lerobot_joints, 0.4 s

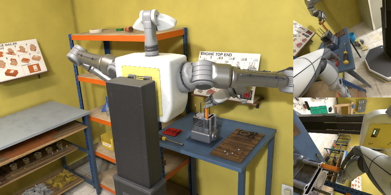R joints 56 65 -65 123 138 -53 -141, 437 -74 242, 18 80 -58, -97 24 3, 0, tips 18 40 123, 19 61 124, 7 48 70, -11 46 62. L joints 15 101 -65 141 81 -16 -36, 311 359 117, 0 0 -100, -30 95 0, 74, tips 9 10 133, 16 -112 134, 6 -47 81, -11 -43 72. Torso joints 877. Base. Camera -934 -777 817, 73 61 -31, 62 -78 -8
{"right_j1.pos": 56.2, "right_j2.pos": 64.9, "right_j3.pos": -64.7, "right_j4.pos": 122.5, "right_j5.pos": 137.7, "right_j6.pos": -53.3, "right_j7.pos": -141.5, "right_grip.pos": 0, "right_thumb_x.pos": 17.8, "right_thumb_y.pos": 39.7, "right_thumb_z.pos": 122.6, "right_index_x.pos": 19.0, "right_index_y.pos": 61.1, "right_index_z.pos": 123.6, "right_middle_x.pos": 6.8, "right_middle_y.pos": 47.8, "right_middle_z.pos": 69.8, "right_ring_x.pos": -10.9, "right_ring_y.pos": 46.1, "right_ring_z.pos": 61.7, "left_j1.pos": 15.0, "left_j2.pos": 101.3, "left_j3.pos": -65.1, "left_j4.pos": 140.6, "left_j5.pos": 80.6, "left_j6.pos": -16.1, "left_j7.pos": -36.1, "left_grip.pos": 71, "left_thumb_x.pos": 8.7, "left_thumb_y.pos": 10.2, "left_thumb_z.pos": 133.0, "left_index_x.pos": 16.4, "left_index_y.pos": -112.5, "left_index_z.pos": 134.2, "left_middle_x.pos": 6.2, "left_middle_y.pos": -46.8, "left_middle_z.pos": 80.7, "left_ring_x.pos": -10.7, "left_ring_y.pos": -43.4, "left_ring_z.pos": 71.9, "t1.pos": 877.5, "forward.pos": 0.0, "left.pos": 0.0, "turn_left.pos": 0.0}

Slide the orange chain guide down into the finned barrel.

{"right_j1.pos": 55.2, "right_j2.pos": 64.6, "right_j3.pos": -64.9, "right_j4.pos": 122.2, "right_j5.pos": 137.0, "right_j6.pos": -53.2, "right_j7.pos": -142.1, "right_grip.pos": 0, "right_thumb_x.pos": 17.9, "right_thumb_y.pos": 44.7, "right_thumb_z.pos": 120.6, "right_index_x.pos": 19.5, "right_index_y.pos": 56.6, "right_index_z.pos": 121.4, "right_middle_x.pos": 6.8, "right_middle_y.pos": 47.9, "right_middle_z.pos": 69.5, "right_ring_x.pos": -10.9, "right_ring_y.pos": 46.0, "right_ring_z.pos": 61.3, "left_j1.pos": 15.0, "left_j2.pos": 101.3, "left_j3.pos": -65.1, "left_j4.pos": 140.6, "left_j5.pos": 80.6, "left_j6.pos": -16.1, "left_j7.pos": -36.1, "left_grip.pos": 71, "left_thumb_x.pos": 8.8, "left_thumb_y.pos": 10.4, "left_thumb_z.pos": 133.3, "left_index_x.pos": 16.6, "left_index_y.pos": -112.6, "left_index_z.pos": 134.2, "left_middle_x.pos": 6.2, "left_middle_y.pos": -46.8, "left_middle_z.pos": 80.7, "left_ring_x.pos": -10.7, "left_ring_y.pos": -43.4, "left_ring_z.pos": 71.8, "t1.pos": 877.5, "forward.pos": 0.2, "left.pos": 0.1, "turn_left.pos": 0.0}
